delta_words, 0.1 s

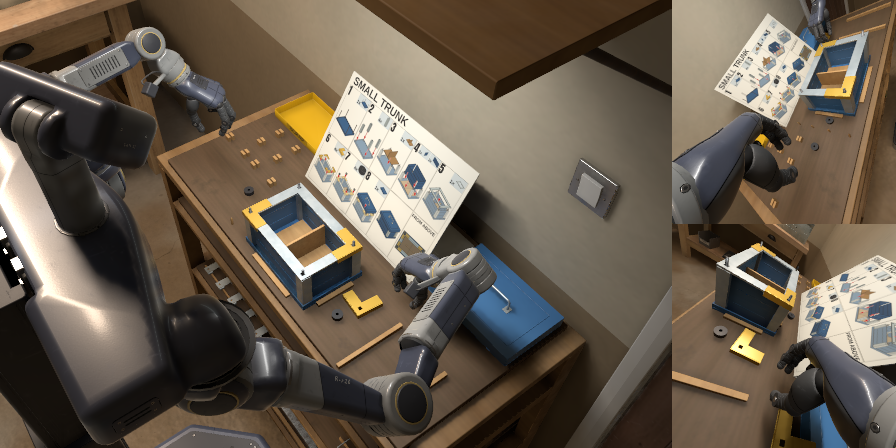R 149 1151 792, -13 99 -3, -46 -4 89, 34, tips 15 22 124, 23 71 125, 6 72 125, -10 40 66, -21 39 60. L -285 1004 1152, 0 100 0, -100 0 7, 33, tips 15 -22 124, 24 -70 125, 6 -71 125, -10 -40 66, -21 -39 60. Base. Camera 1222, 0 76 65, 100 0 0

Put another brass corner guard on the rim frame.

R right 8 down 11 near 8 ccw 6 tipleft 1 close 1t500501500i500500500m500500500r500500500l501500500 L right 0 open 1t500500500i500500500m500500500r500500500l500500500
